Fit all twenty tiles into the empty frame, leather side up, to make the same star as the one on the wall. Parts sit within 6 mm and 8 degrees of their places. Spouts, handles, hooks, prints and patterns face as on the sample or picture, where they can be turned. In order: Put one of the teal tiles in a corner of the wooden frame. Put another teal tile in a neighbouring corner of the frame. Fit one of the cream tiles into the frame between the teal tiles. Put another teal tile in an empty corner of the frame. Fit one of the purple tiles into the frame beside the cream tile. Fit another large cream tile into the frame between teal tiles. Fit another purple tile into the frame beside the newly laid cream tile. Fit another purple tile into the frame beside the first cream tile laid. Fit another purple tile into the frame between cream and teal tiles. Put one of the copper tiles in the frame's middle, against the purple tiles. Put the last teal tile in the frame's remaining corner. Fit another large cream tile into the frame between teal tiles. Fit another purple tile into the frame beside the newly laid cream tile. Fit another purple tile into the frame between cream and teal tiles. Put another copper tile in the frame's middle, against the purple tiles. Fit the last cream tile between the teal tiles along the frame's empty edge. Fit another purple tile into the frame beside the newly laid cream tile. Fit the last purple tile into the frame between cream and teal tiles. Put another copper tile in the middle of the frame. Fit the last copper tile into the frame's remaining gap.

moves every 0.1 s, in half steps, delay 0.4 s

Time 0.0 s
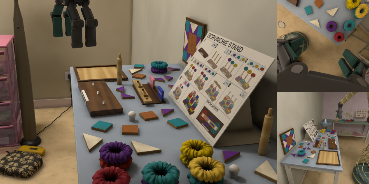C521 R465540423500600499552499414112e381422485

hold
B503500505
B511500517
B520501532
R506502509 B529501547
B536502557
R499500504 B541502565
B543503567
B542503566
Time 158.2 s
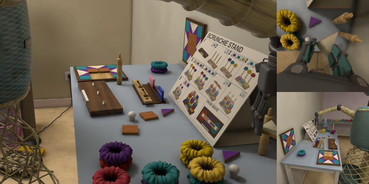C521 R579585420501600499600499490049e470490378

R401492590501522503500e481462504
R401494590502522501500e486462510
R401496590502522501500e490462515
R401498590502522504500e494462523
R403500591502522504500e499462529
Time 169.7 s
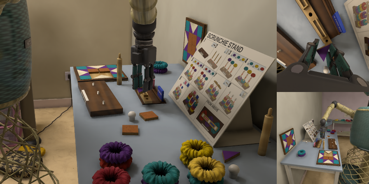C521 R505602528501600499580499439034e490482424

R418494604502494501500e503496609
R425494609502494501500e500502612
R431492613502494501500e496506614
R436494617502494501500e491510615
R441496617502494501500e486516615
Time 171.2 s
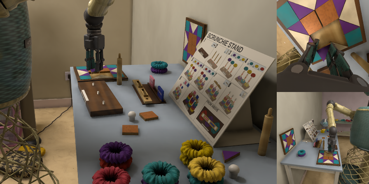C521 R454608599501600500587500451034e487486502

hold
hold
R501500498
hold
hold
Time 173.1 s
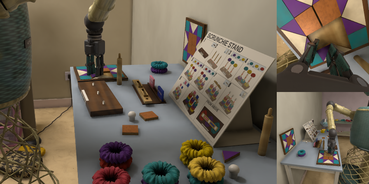C521 R454614598501600500587499451034e488488504

hold
R501500498500500500512
hold
R500500500
hold
R500490500
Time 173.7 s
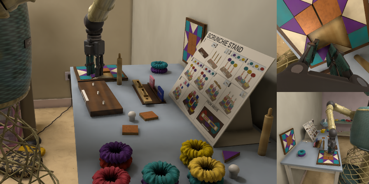C521 R454614598501600500587499451034e488488504

R500476500e503490485
R506464487e505484472
R515460464500502500500e509476452
R531464434500506500500e512468426
R546476405500512500500e516464399
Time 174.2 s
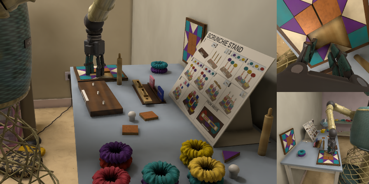C521 R454613598501600500587499451046e487488504

R556486388500516500500e517472388
R559492383499516502500e513476383
R562496385499516502500e508480384
R566496387500518500500e503486383
R569494390498518499500e499490382
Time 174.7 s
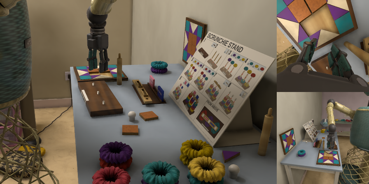C521 R461604584501600500585499447046e490481487

R572496392497518501500e494492386
R574496393499518502500e488494387
R574494393498518499500e483496388
R577494393498516499500e479500393
R578496394498514499500e477504396
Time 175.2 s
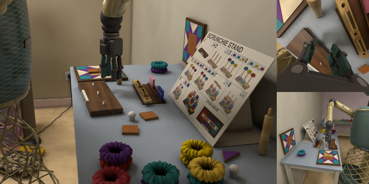C521 R480602549501600500574500433046e491476447

R579496397498510499500e475508402
R576496397e472512407
R577494395e470512413
R579494397e469516418
R582496396e470520423
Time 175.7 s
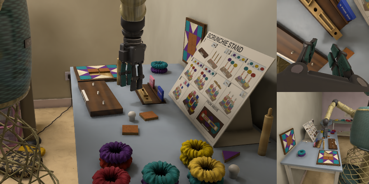C521 R499601522500600500563500423046e487476422

R581496398e472522432
R581496398e473520437
R579498397e475522444
R578498398e477522452
R581498398e481524460
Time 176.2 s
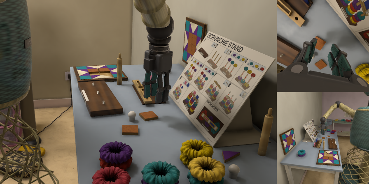C521 R523600489500600500562500422046e477482394

R581500398e485526465
R581502398e489526470
R574506403e496526481
R568512413e500526486
R553522434e506526495
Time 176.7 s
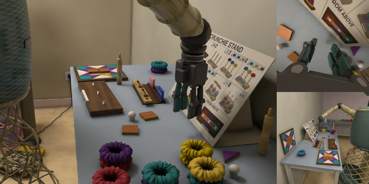C521 R545599460500600500562500422046e471489380

R535536461e510528500
R517540483
R505532496
R501518503
R499506504
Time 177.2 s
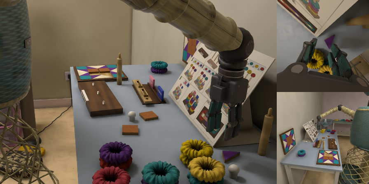C521 R562604436500600500562500422046e471497376

hold
hold
hold
hold
hold
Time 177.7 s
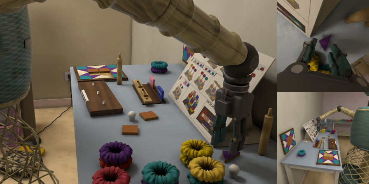C521 R563610435500600499562499422046e472499377

hold
R498500503
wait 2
R500498500
R500500500
R502506501
R502516501
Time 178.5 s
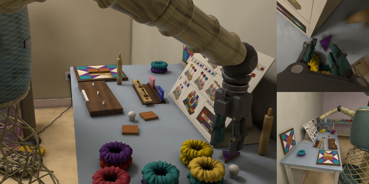C521 R563610435500600499562499422046e472499377

R499524502
R499528502
R500522500e506518499
R500512500
R500506500
hold
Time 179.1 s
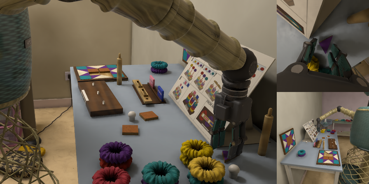C521 R563614436500600499562499422046e473500378

hold
hold
R500498500500500500486
hold
hold
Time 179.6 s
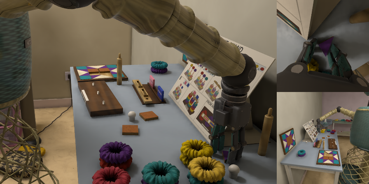C521 R564617435500600499562499422046e474503378

R499500502500500500496
R499498502
R499484502
R499464502
R500430500
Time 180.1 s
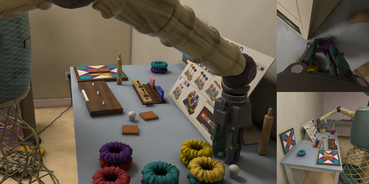C521 R564617435500600499562499422034e474503378

R500402500e477458491
R499394502e477460491
R494402505e479460495
R477426523e482462497
R455454547e486468500
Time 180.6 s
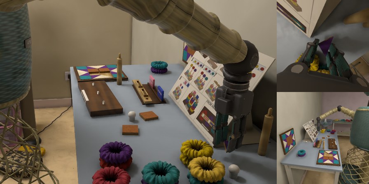C521 R564602435501600499562499422034e470496376

R431476571e488470504
R414488589e492470509
R408498594e497472515
R408504594e504474519
R407508596e509476526
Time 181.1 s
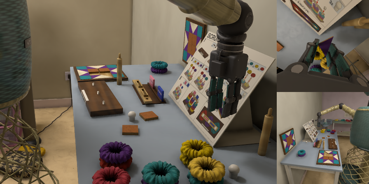C521 R554585445501600499562499422034e465486375

R405510595e513478531
R405514595e517478539
R407514596e523478548
R408514597e527480555
R407516596e532480563
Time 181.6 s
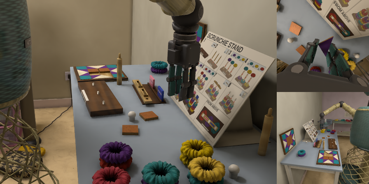C521 R532586468501600499562498422034e465479380

R408518597e533480572
R410518598e535482583
R412518599502504501500e536482593
R415516602502510501500e536482603
R417516606502524501500e534482616
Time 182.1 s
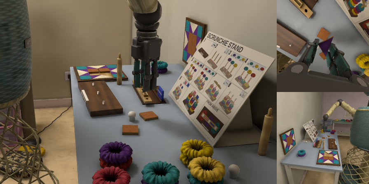C521 R504590497501600499562499422034e474471398

R420518608502538501500e528480629
R425518611502546501500e521480639
R430516615502550501500e513484643
R438516618502552501500e506488645
R445518622502552501500e499494645
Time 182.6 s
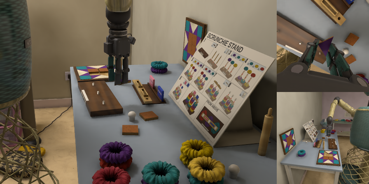C521 R483594523501600499551499414034e481466422

R460516628502552501500e493502641
R473516630503552499500e487508635
R493514634503552499500e487516625
R507516634503550499500e485524616
R514518631503548499500e484530608
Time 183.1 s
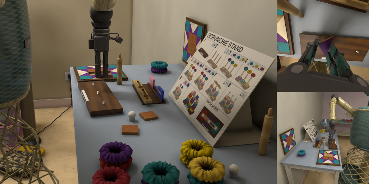C521 R466599555501600499506499400034e484462462

R515520622503542499500e487538596
R514524602503528499500e509562567
R511528576503514499500e529580535
R509528540e528566512
R504524515e520542499
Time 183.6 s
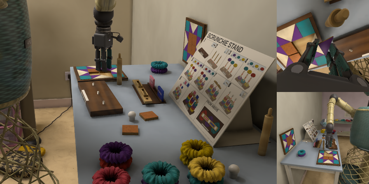C521 R466604593500600499457499410034e480470501

R501514503e511522498
Re503506499
hold
R500500500
hold
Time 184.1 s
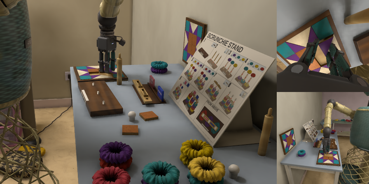C521 R468610603500600500451500413034e485483506

hold
hold
R501500498
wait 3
R500506500
R500510500
R500512500
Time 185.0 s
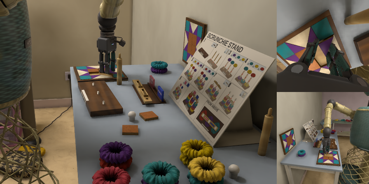C521 R468610603500600500451500413034e485484505

R500512500
R501508498
R503504495
R503502495
R502500497e503504495
Re503504495
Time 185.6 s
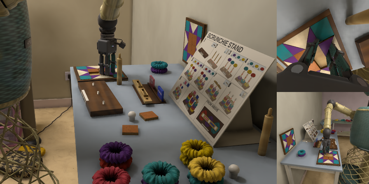C521 R468613603500600500451500413034e485485506

hold
hold
R500500500500500500527
hold
hold
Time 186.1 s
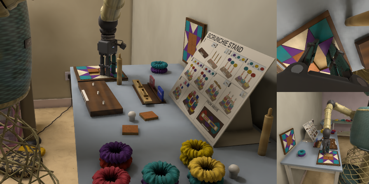C521 R469614602500600500451500413034e486486505

hold
R498490499
R498476499
R497464486e499476480
R492458463e501466460
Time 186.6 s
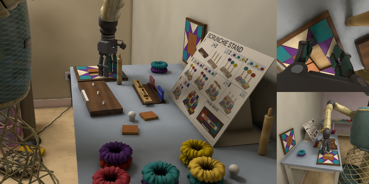C521 R469614602500600500451500413061e486486505

R488462429500496500500e503458439
R481476397500492500500e506454417
R485484378500488500500e507458405
R493490369499484502500e508464394
R508492369497484501500e509472385
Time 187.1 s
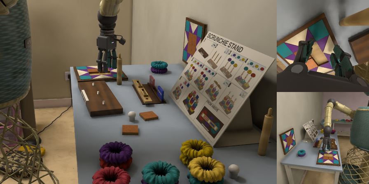C521 R468607598501600500451501413061e486480500

R519494370497484501500e507484381
R529496370497484501500e504488374
R536494371499484502500e498490370
R539494374499482502500e490492367
R542494373497482501500e483498367
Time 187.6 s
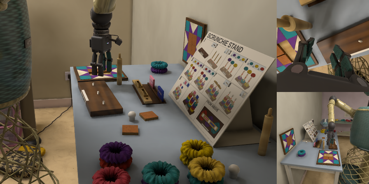C521 R466602562501600501463501407061e487468467

R546494374498484499500e475502364
R548494375498484499500e468506364
R547494377497484501500e462510369
R549496376497484501500e455512372
R549498376498484499500e447516376
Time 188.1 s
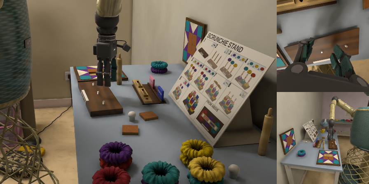C521 R476600527500600501479501402061e484467429

R548502375498484499500e442520380
R546506381497484501500e445524394
R542512393497488501500e451526413
R534524419498492499500e468526441
R521540452e494526474
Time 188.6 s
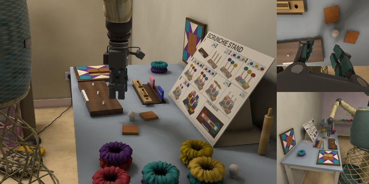C521 R489599493500600501494501400061e470472392

R510544478497498501500e511524495
R506536492
R501522498
hold
hold
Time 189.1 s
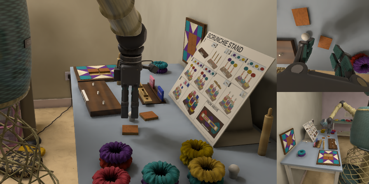C521 R497604471500600501502501400061e463478378

hold
hold
R500508500
R500518500
R501524503
R501528503
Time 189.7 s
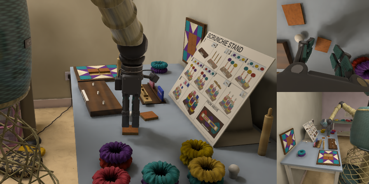C521 R497610470500600500503500400061e465480379

R500524500e510516502
R498514499e505514496
R500506500
hold
R499500502
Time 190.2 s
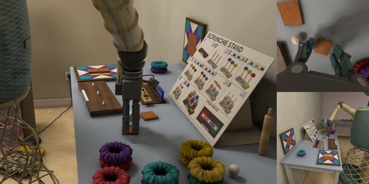C521 R498615470500600500503500400061e468482381

hold
hold
hold
R500500500500498500486
hold
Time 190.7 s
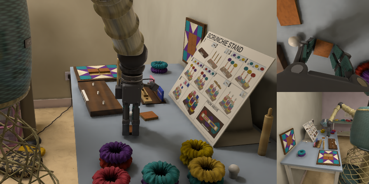C521 R498617470500600500503500400061e469484381

hold
hold
R499492502
R499476502500500500496
R501456503
R498438506e474468492
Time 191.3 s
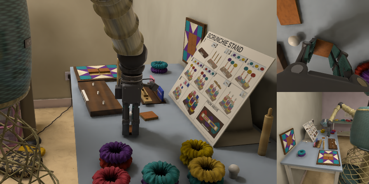C521 R498617470500600500504500400049e468484380

R490434529e485468507
R480446564500498500500e511468537
R472464593502496501500e534470570
R466476613501494503500e547474586
R463484620502494504500e554482598
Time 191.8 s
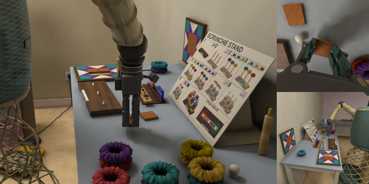C521 R497606471500600500503500400049e464477380

R462490622503494502500e551488601
R462494622503494502500e549494605
R462498622503494502500e545498607
R462498622505492503500e540500611
R462500622505492503500e536504610
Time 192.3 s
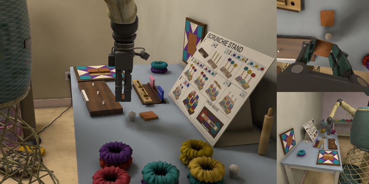C521 R489598499499600500508500400049e476470405

R465502621503494502500e532510612
R466502623503494502500e526514613
R465502624503494502500e522518612
R465504624503494502500e517522612
R470506625503494502500e513524611
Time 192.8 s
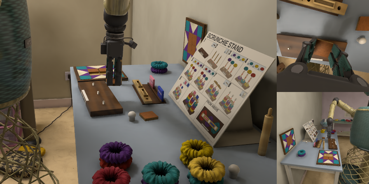C521 R479597530497600502514502401049e486470430

R472506624503492502500e508528608
R477510625503492502500e504532607
R481514626503494502500e502542606
R488518623503496502500e498544601
R496524619504496501500e494548596
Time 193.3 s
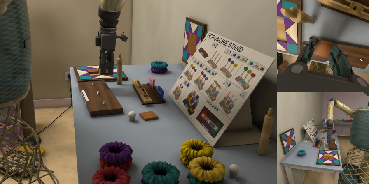C521 R470598564494600503520504402049e491475463

R498530601504496501500e494548583
R500534578e493542566
R501534547e496532544
R502530518
R503520502
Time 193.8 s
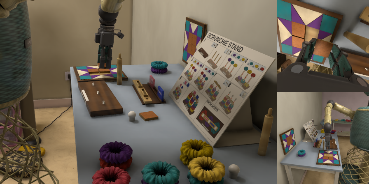C521 R465603601491600504526506404049e491489497

R504508498
R503502499
hold
hold
R500504500
